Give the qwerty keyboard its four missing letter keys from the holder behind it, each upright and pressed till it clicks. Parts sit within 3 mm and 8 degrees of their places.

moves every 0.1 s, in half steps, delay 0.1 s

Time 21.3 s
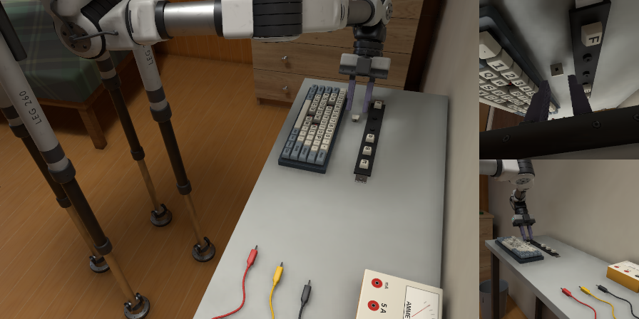C544 R557659449483587453594499465027e507577412

R501498498558500478500
R501498498558500478500
R500498500558500478500
R500496500560500477500
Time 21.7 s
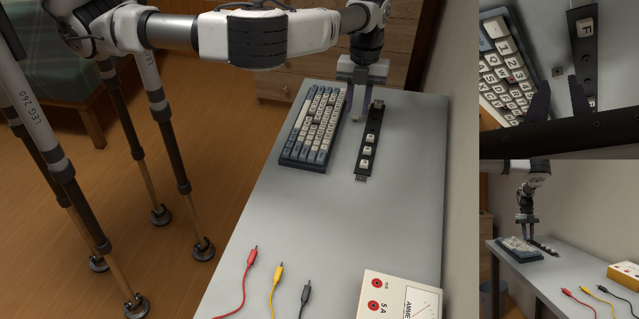C544 R557659448497600491594500465027e496579388

R500494500558500478500
R501494498549500480500
R501494498539500486500
R500498500523500492500
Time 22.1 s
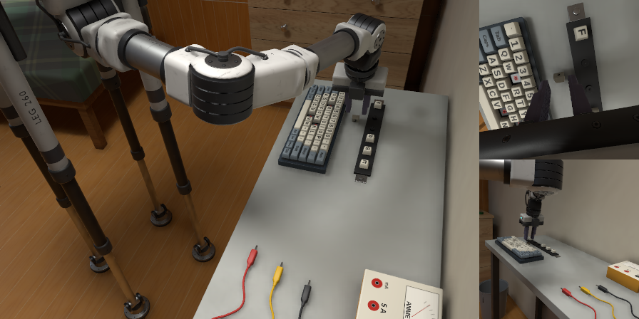C544 R557658448511596527594499465027e482588372

hold
hold
hold
R501518502507500498500
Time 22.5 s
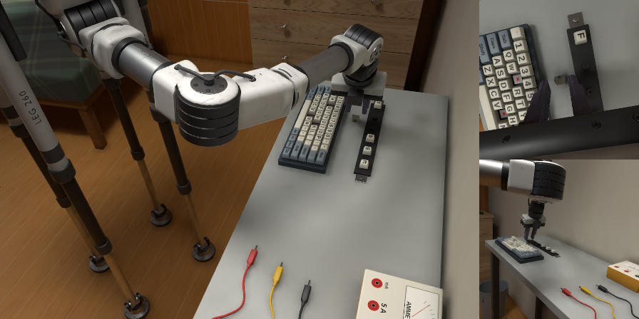C544 R557658449513593534594500465027e481590371

R503536505514500495500
R501542502511500497500
R501532502
R499518502
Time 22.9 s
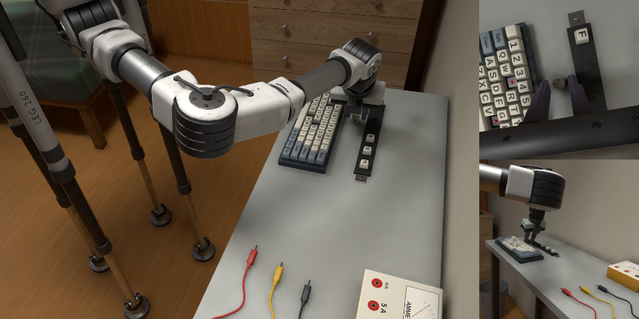C544 R558664449514591539594500465027e479597370

R499510502500500500483
hold
hold
hold
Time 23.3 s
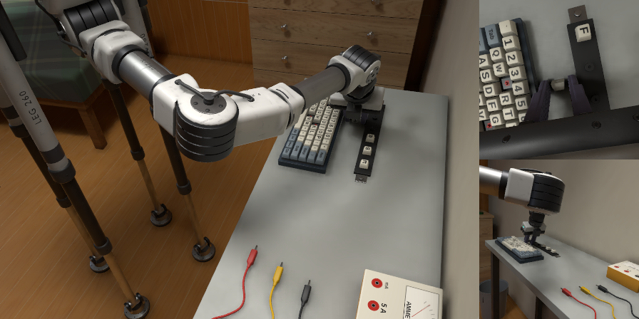C544 R558666449514591540594500465027e479597370

hold
hold
R500498500
R500484500
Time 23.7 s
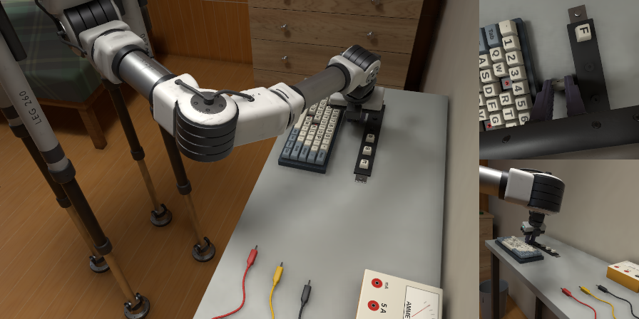C544 R558666449514591539594500465017e479597370

R500470500498500499500
R500472500484500506500
R499488502467500514500
R499502502449500521500
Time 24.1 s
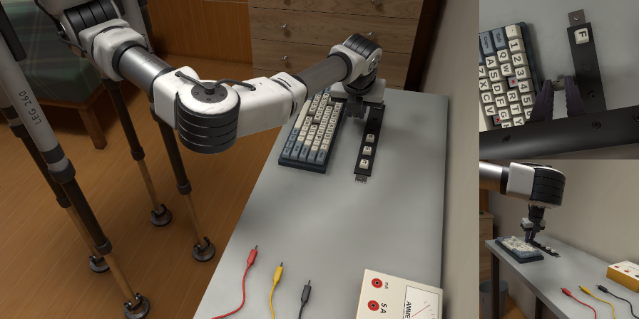C544 R558661449511595530594500465017e483590373

R500504500435500526500
R500502500429500527500
R500500500426500528500
R501500498428500528500
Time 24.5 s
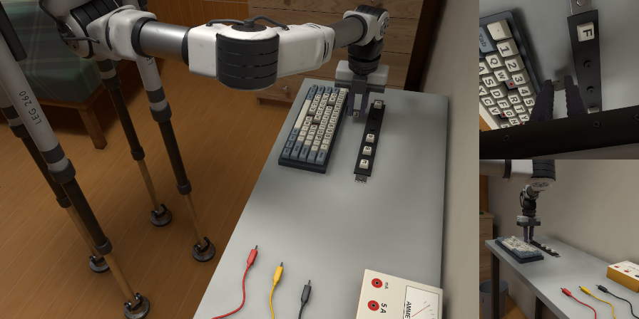C544 R557662449494599484594500465017e500578396

R501500498428500528500
R498500499438500523500
R498500501452498518500
R498500499472500511500
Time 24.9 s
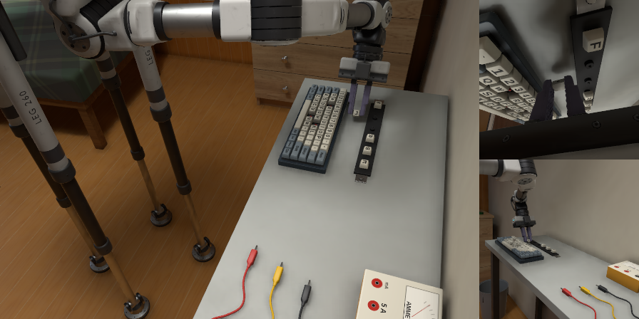C544 R558661449480581445594500465017e509580422

hold
R501500498
hold
hold
R500510500
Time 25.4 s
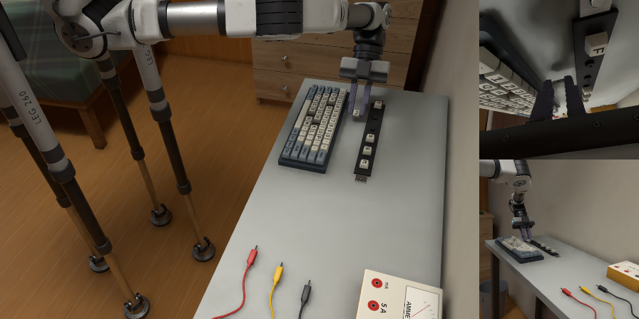C544 R557661449478578441594500465017e510581425

R500520500
R500520500
R500512500500498500510
hold
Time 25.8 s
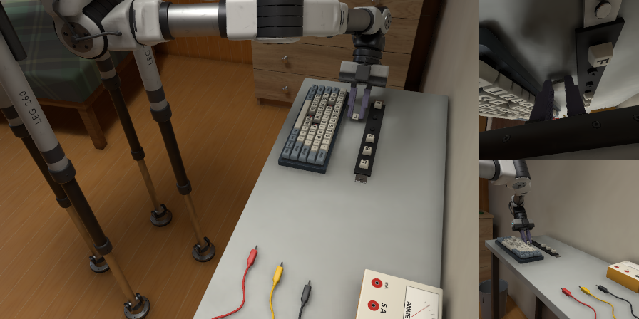C544 R557665449478578441594500465017e510583426

R500502500
hold
R502496501
R500476500
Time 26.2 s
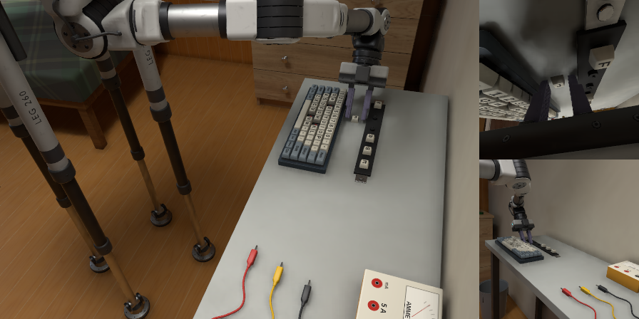C544 R557665449478578441594500465027e510583426

R500458500
R500464500512500495500
R501484502525500490500
R501494502541502484500
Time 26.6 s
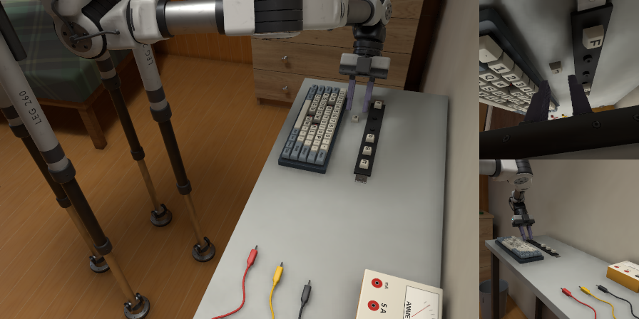C544 R558659449481583447594500466027e509578420

R501494504551502480500
R503490505556502478500
R503490505556500478500e451510388
R503492505548500482500
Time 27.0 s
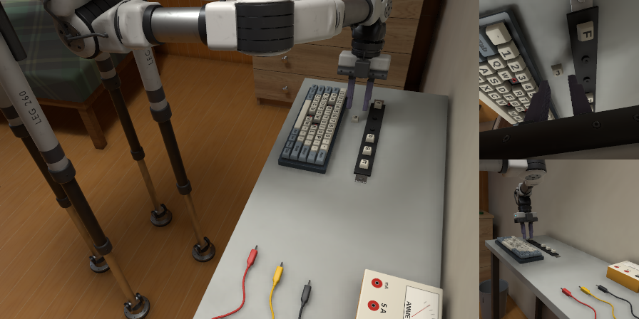C544 R558657450493598481594500465027e501576398

R501494504539500486500
R501496504523500492500
hold
hold
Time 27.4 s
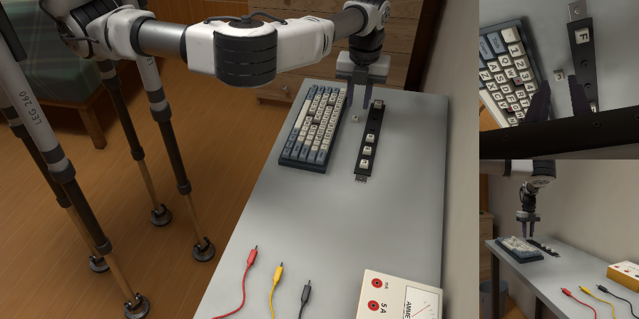C544 R558656451500600499594500465027e496579388

hold
hold
R499510498500502500500
R497522495
R496530493500502500500
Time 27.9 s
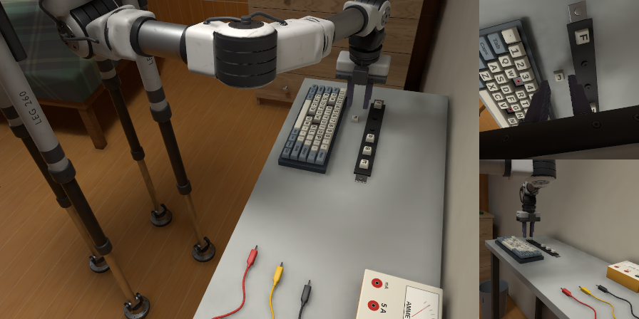C544 R558658451500600499593500464027e496579388

R495528495500502500500
R497524497
R501520498
R502522499
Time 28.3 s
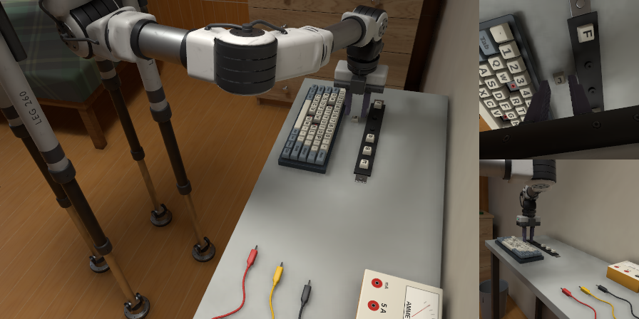C544 R557663450500600499593500463027e496582388

R500524500
R498518501
R500510500500500500482
hold
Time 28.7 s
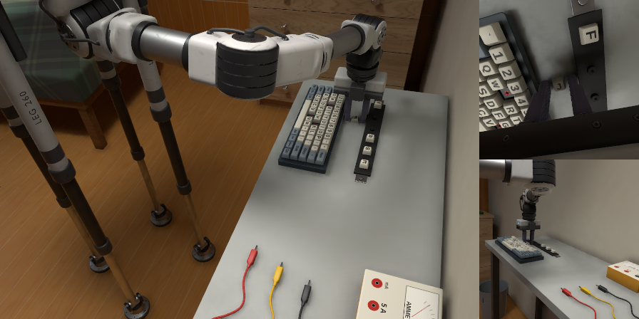C544 R557667450500600499593500463027e496584388

hold
hold
hold
hold
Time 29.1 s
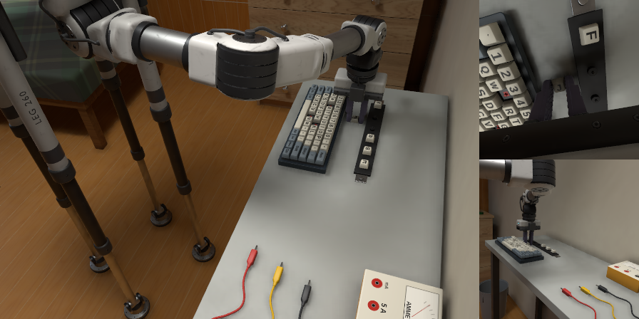C544 R558667450500600499593500463017e496584388

R500496500
R500468500
R496440499500504500500
R485434496500524500500
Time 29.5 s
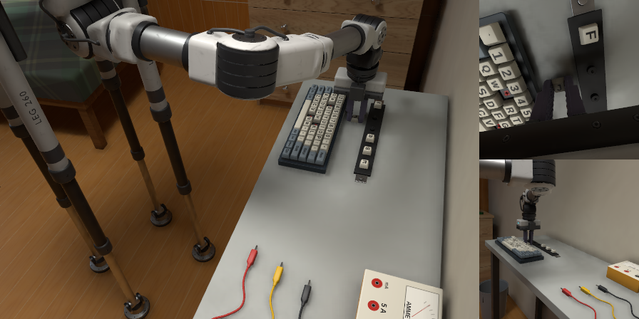C544 R558663450500600499593500463017e495581388

R472452490500550500500
R456476486501578502500
R444492483502596501500
R439500482500604500500
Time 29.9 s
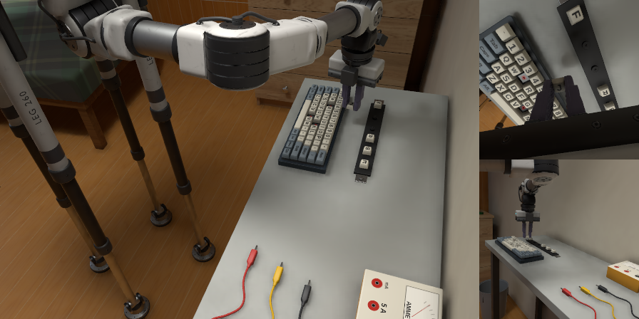C544 R551655448499600500571500430017e491575382

R439500480498608501500
R439500482499608502500
R439504482500606500500
R446512484500590500500
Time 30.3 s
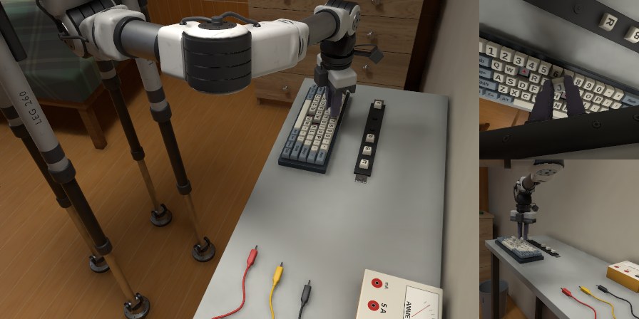C544 R539655444500600499506499400017e484571375

R460518487499570502500
R479514492499540502500
R493506496
R498500499500502500500
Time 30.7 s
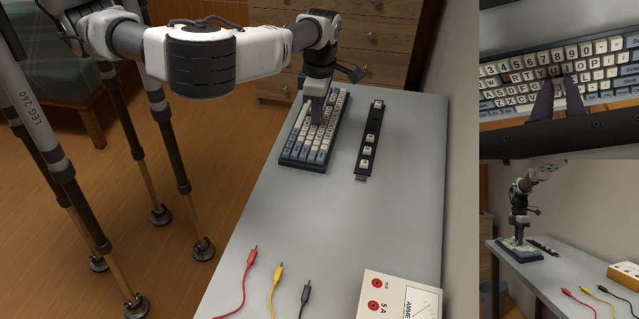C544 R532657441499600499465499406017e481571372

R499500502
hold
R502502501
R502506501
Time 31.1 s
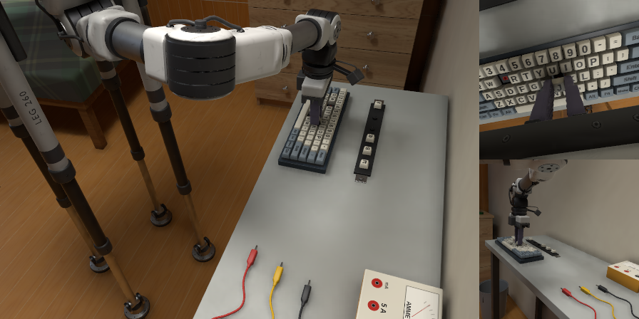C544 R532657441499600499465499406017e481571372

R500508500501500498500
R499508502
R500504500500502500510
R500502500502500501505
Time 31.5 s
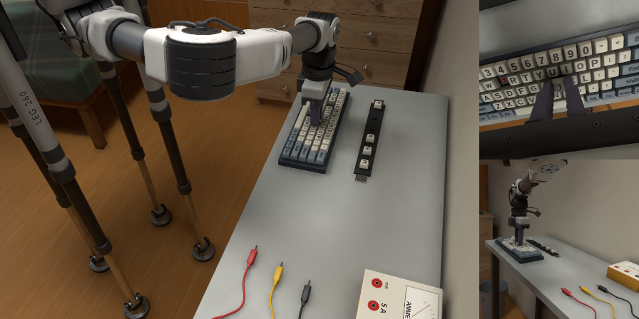C544 R532659441500600499465499406017e481572372

R500500500
R500500500500500500500
hold
hold
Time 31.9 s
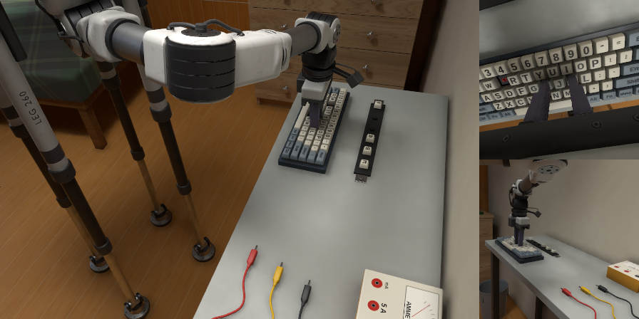C544 R532659441500600500464500407023e481572372

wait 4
R499496502
R499492502500500500478
hold
hold
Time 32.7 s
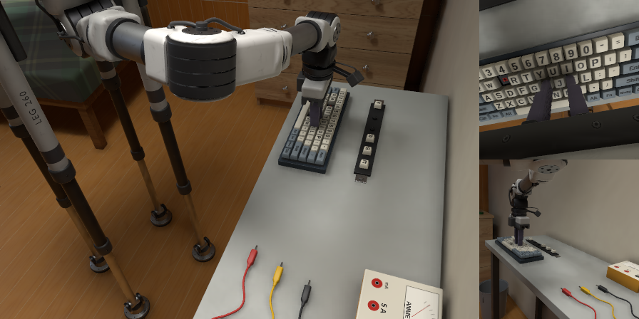C544 R532658442500600500464500407022e481571372

hold
hold
hold
hold
R500506500
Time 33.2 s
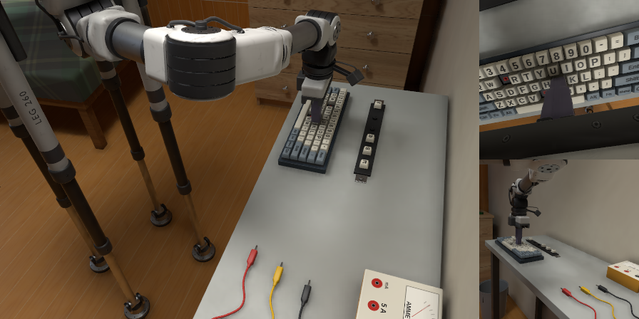C544 R532658442500600500464499407000e481571372

R500512500
R500518500
R500522500
R500526500
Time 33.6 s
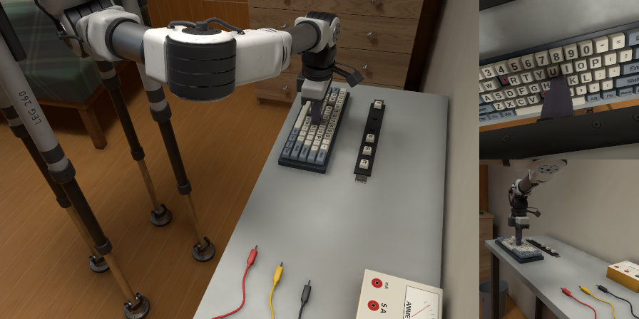C544 R532659442500600499464499407000e481572372

R500528500
hold
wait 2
R500504500
R503482497502500501531
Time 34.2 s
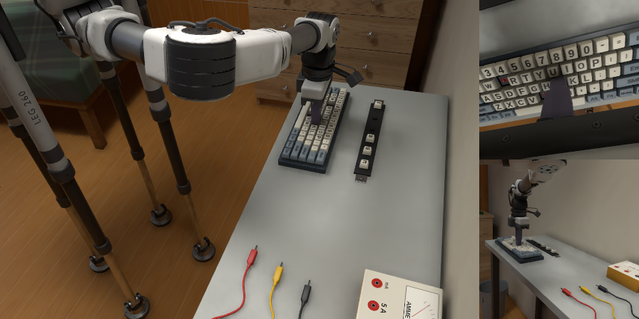C544 R532659442500600499464499407000e481572372

R517474482
R535476464
R556492445500498500500
R572500430
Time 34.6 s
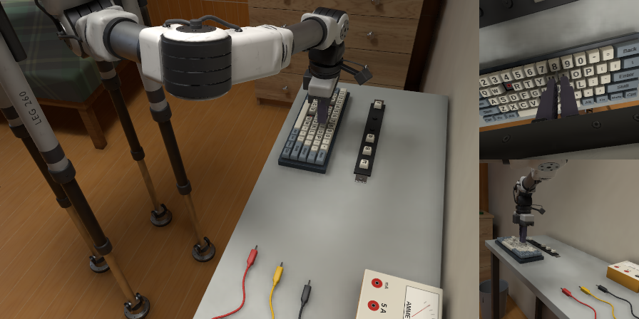C544 R539655435500600500465500406021e480571371

R580500424
R578500426
R567506437499498498500
R553514450
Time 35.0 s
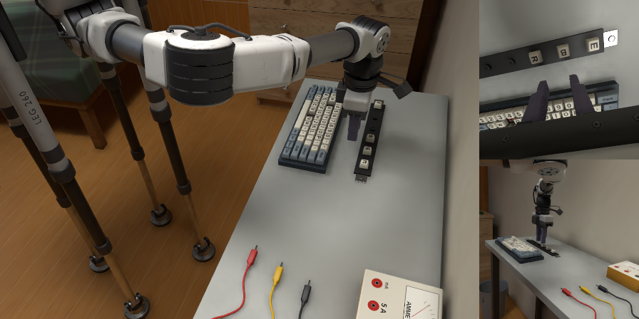C544 R554656421499600500465500406031e481574372

R530512473
R511506489500500500500
hold
hold
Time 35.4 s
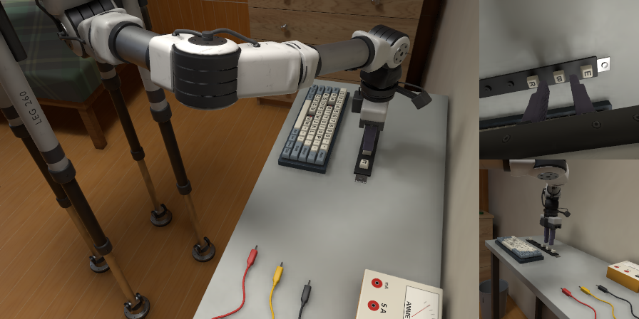C544 R558657418500600500466500406031e482575373

hold
R499514502500502500500
R499528502500504500500
R499534502
R500528500
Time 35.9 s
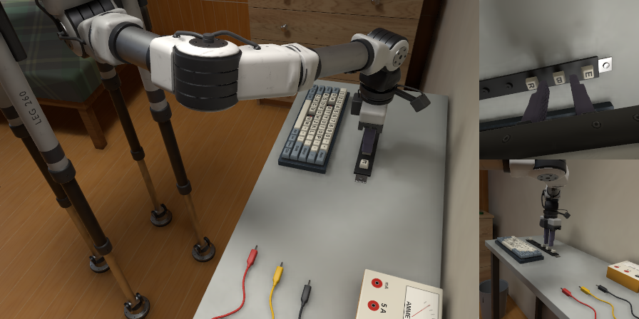C544 R557661418500600500464500407031e483578373

R500518500
R500510500500500500479
hold
hold
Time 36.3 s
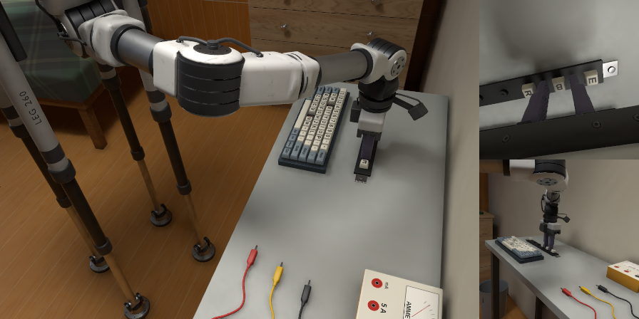C544 R557664418500600500464500407031e483579373

hold
hold
hold
R500498500
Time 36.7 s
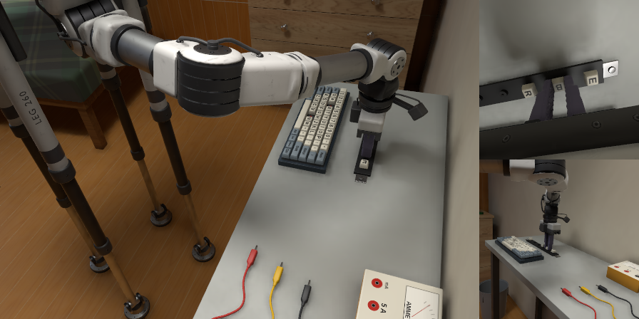C544 R557664418500600500464500407017e483579373

R500480500
R498460501500496500500
R492452508500474500500
R485460519500448500500
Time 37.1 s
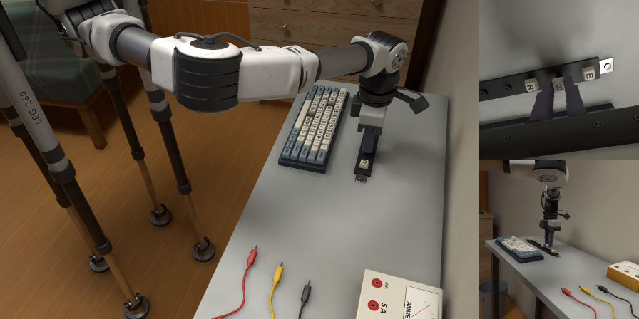C544 R557658418500600500470500405017e482576372

R476478529500422500500
R470492535500402500500
R467500539500392500500
R469500539500390500500
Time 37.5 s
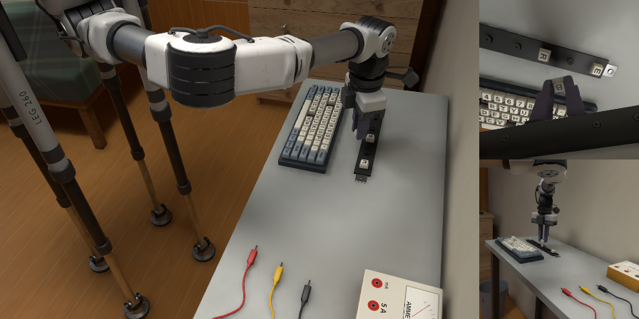C544 R551655425500600500532500405017e481574372

R466500541500390500500
R466500541500390500500
R467500539500390500500
R469500539500390500500
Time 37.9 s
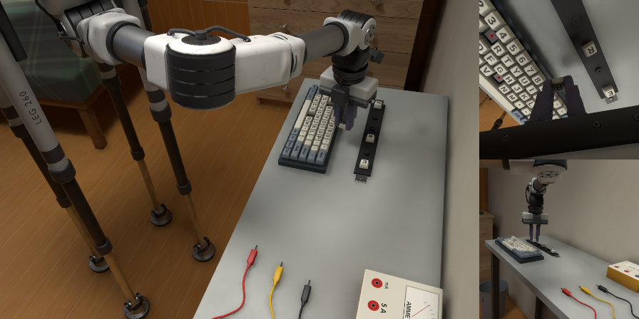C544 R545655433500600500589500454017e481574371

R468500541500388500500
R466500541499388502500
R467500539499390502500
R467500539500390500500
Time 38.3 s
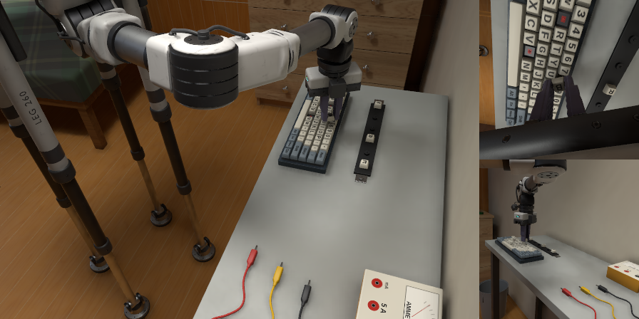C544 R538654441500600500596500529017e482575373

R467502539500390500500
R467502539500392500500
R472510534499408502500
R479516525500428500500
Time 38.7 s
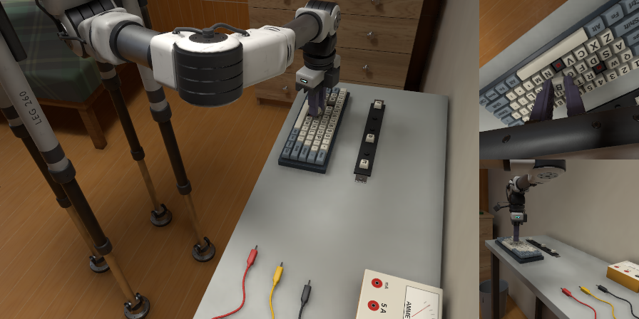C544 R532655448500600500553500585017e484575374

R488516513500458500500
hold
hold
hold
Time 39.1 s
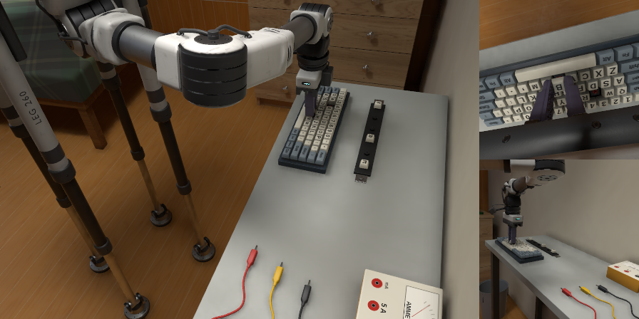C544 R530657450500600500536500593017e485576375

R500504500500500500500
R502508501
R502510501
R500506500500500500510
R500504500500500500505
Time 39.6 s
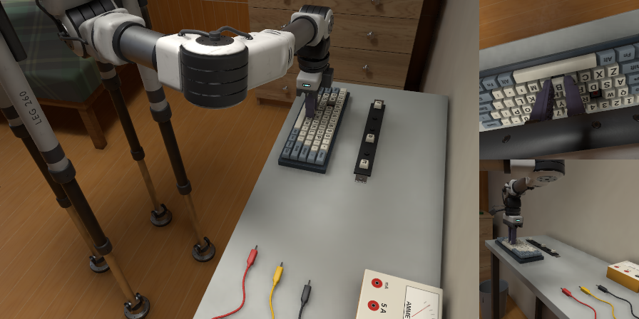C544 R530659450500600500536500593017e485577375

hold
hold
hold
hold
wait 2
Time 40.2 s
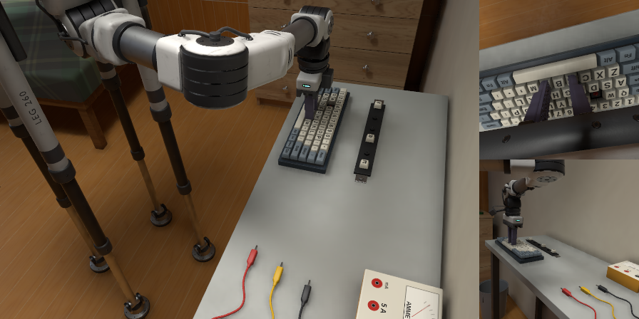C544 R530659450500600500536500593027e485577375

hold
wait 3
R500496500
R498492499500500500478
hold
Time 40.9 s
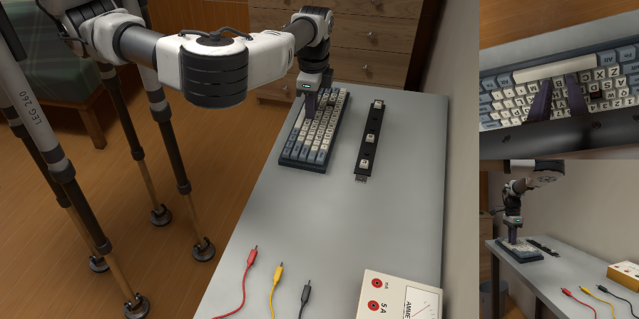C544 R530658450500600500536500593022e485577375

R500496500
hold
hold
hold
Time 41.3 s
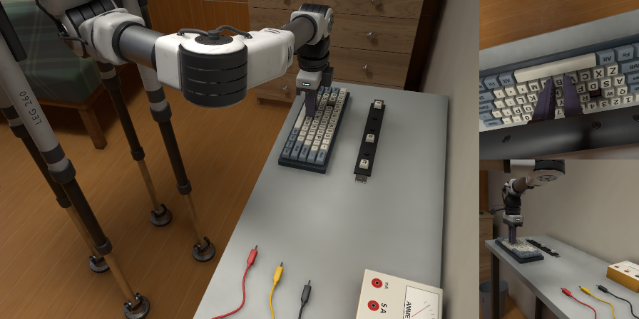C544 R530657450500600500536500593000e485576375

R500502500
R500508500
R500514500
R500518500
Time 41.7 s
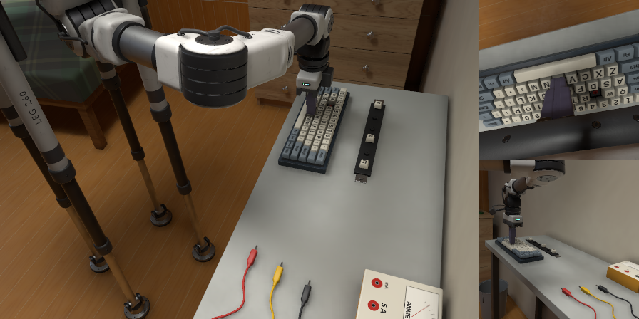C544 R530658450500600500536500593000e485577375

R500522500
R500526500
R500528500
hold
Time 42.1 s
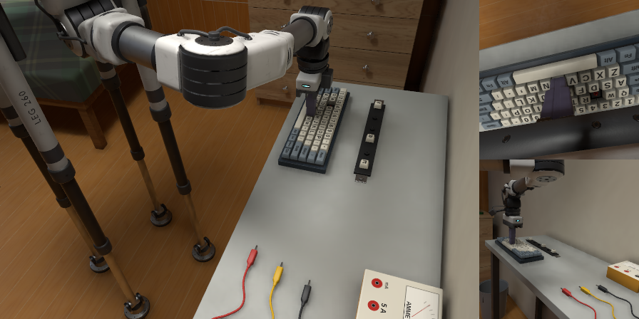C544 R530659450500600499536500593000e485577375

hold
R500504500
R501482496499504502531
R513474476500524500500
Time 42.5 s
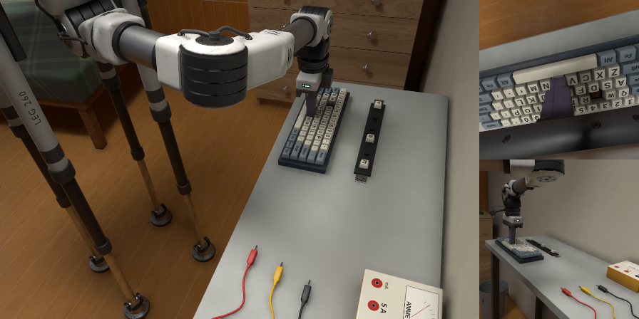C544 R530658450499600499536501593000e485576375

R525476453501548498500
R539490425501576498500
R550500408500596500500
R554500399500606500500
